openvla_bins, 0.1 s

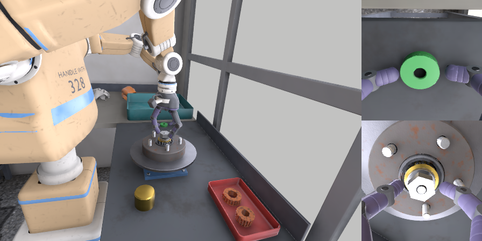R -56 42 647, -8 92 38, -84 -27 47, 42, tips 0 -29 146, 0 29 146. L -92 31 1028, -8 92 38, 95 -5 31, 49, tips 0 33 131, 0 -33 131. Base. Camera 427, 8 -92 -38

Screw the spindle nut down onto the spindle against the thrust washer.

128 128 128 131 87 112 85 128 128 128 128 128 128 128 128 128 128 128 128 104 128 128 128 128 128 128 128 128 128
